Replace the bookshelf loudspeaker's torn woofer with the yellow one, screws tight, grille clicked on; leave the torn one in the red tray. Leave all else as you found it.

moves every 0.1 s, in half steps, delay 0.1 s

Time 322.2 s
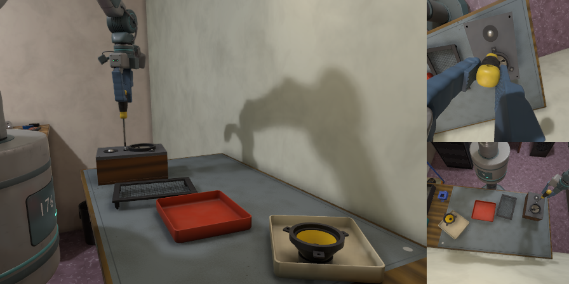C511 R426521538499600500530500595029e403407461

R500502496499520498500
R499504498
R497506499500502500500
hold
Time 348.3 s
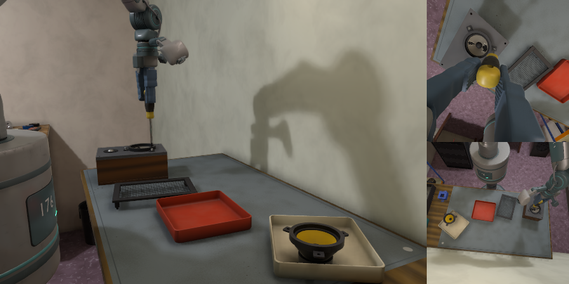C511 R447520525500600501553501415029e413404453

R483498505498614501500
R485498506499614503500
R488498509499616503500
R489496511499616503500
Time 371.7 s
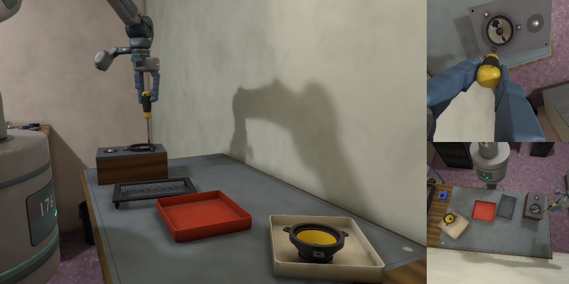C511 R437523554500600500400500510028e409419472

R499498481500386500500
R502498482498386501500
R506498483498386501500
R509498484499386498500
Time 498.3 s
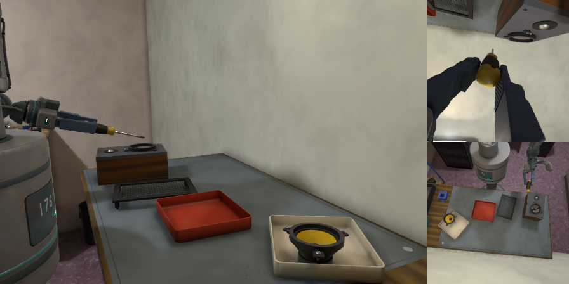C511 R409532507585529544459482589030e357419470

R503408518518486529500
R503422525515482533500
R504434533510478537500
R507448538504472537500
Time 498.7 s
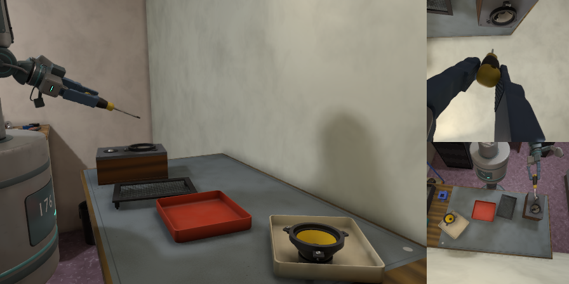C511 R410513511570542557457461581030e371396446

R507458540498468538500
R505468541494470539500
R504472543490474539500
R502482544486482540500
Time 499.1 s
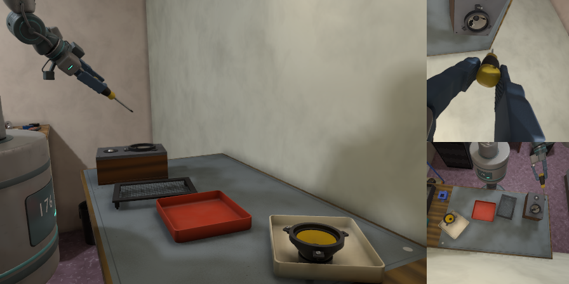C511 R411504519546557569453450573030e385386425

R504490542482488542500
R505500539478492541500
R508506536473494541500
R507510534470490533500
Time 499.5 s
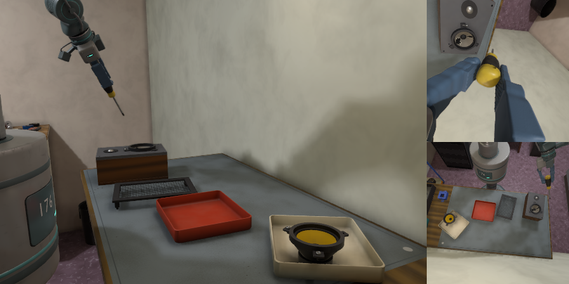C511 R413502530514577563462446575030e391386424

R507510529467484524500
R508512525464474512500
R508514520464466501500
R507518519464462491500
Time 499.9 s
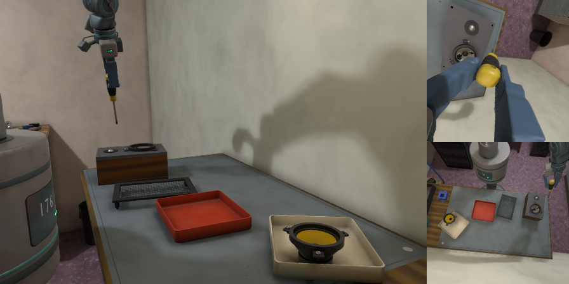C511 R415505536494590544464457583030e398391437

R509520516464462484500
R508522514466466484500
R507524512471472486500
R505526507480482488500
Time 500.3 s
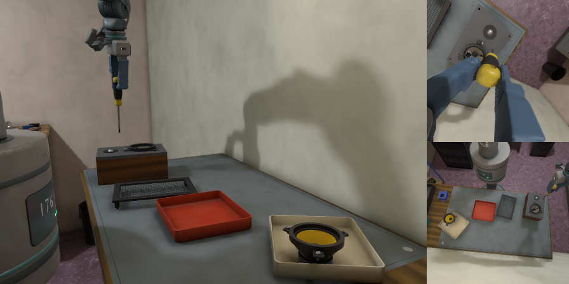C511 R418510541494599511437488577030e400401453

R503528503488488492500
R499526498
R499520498499498498500
R499510496
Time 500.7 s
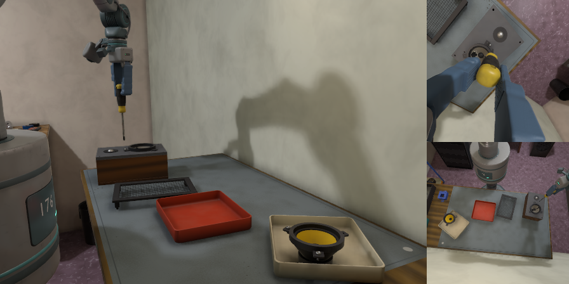C511 R420516543500600500429500570030e400407461

hold
R497496499
hold
hold
hold
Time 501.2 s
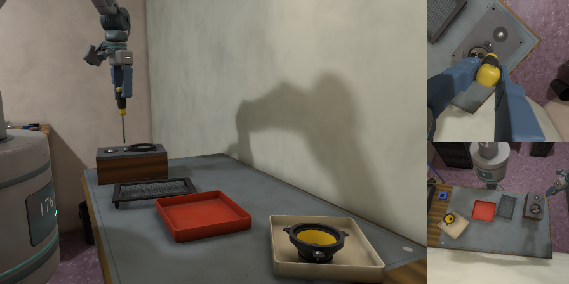C511 R420518543500600500429500570030e400407462

hold
hold
R497496497
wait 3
R499500496
R497504497
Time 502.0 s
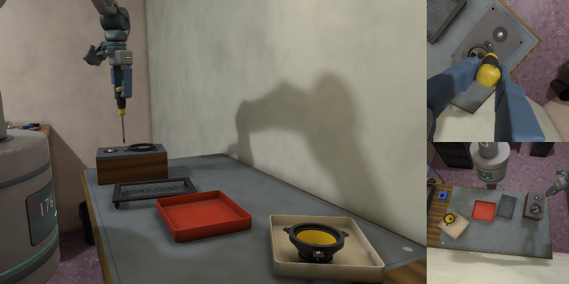C511 R419518543500600500429500570030e400407462

R497508499
R497510499
R497510499
R497508499
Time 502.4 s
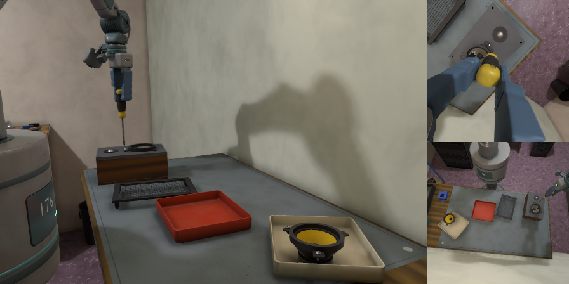C511 R419521543500600500429500570030e400408463

hold
hold
hold
R499498496
R499500496
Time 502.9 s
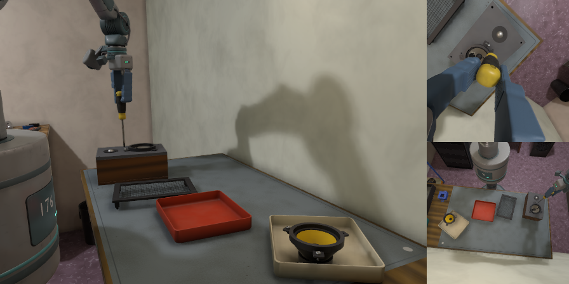C511 R419522543500600500429500570030e400409464

R499502498
R499502498
R499502496
R499502496
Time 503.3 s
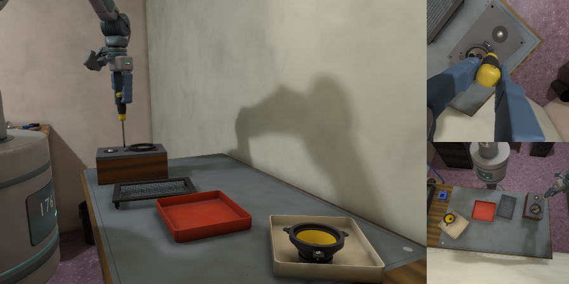C511 R419523543500600500429500570030e401409464

R499502496
R497504499
R497504499
R499496496
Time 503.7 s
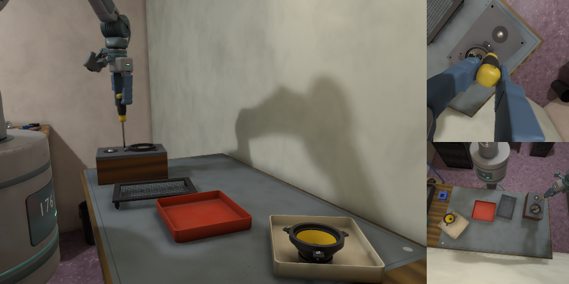C511 R419524543500600500429500570030e401409464

R499496496
hold
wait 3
R499490498
R499484498
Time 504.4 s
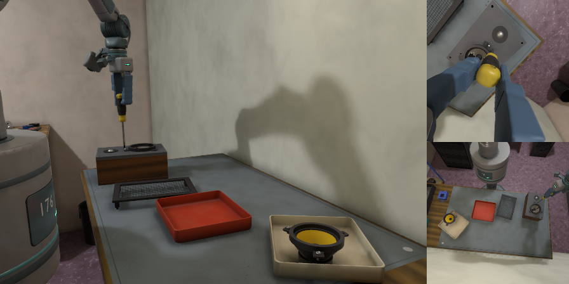C511 R419524543500600500429500570030e401409464

R497480497
R497482497
R499488498
R499494498
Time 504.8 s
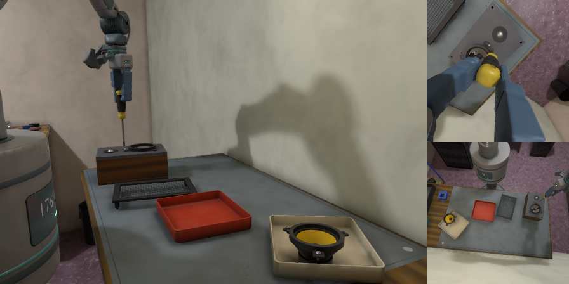C511 R419520543500600500429500570030e400408463

hold
hold
R503496492
R507496486
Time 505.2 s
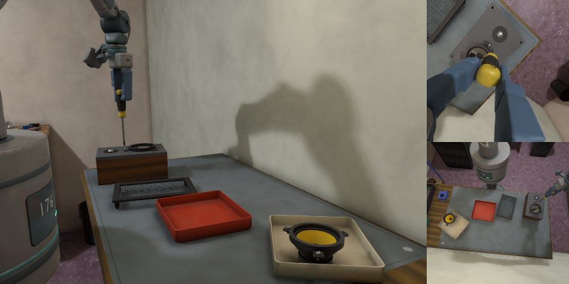C511 R419520543500600500429500570030e400408463

R510498483
R509500486
R505502491
R502504495
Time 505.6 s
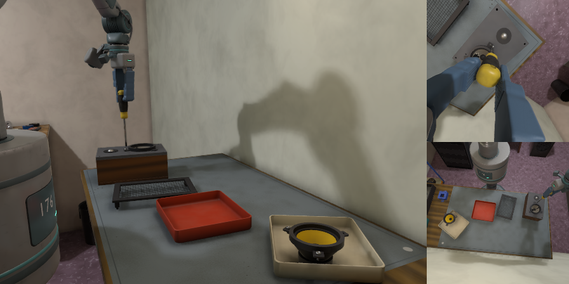C511 R422520541500600500429500570030e401407462

R500504496
R499502496
R499502496
R497502497
